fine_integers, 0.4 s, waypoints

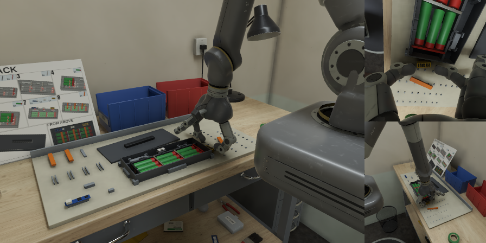R 456 -45 32, 12 1 -99, 99 8 12, 39, tips 0 -33 158, 30 118 163, 0 30 160, -30 125 157. Base. Camera -79 515 436, 71 -59 -39, -64 -77 1
45608,-4523,3172,20698,22487,1305,3902,0,-3272,15786,3034,11786,16290,0,2960,16009,-3035,12478,15680,0,0,0

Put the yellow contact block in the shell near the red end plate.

45634,-4510,2480,20647,22437,1454,1775,0,-1971,15787,3034,12506,15654,0,1760,16009,-3034,12440,15630,23,2,2
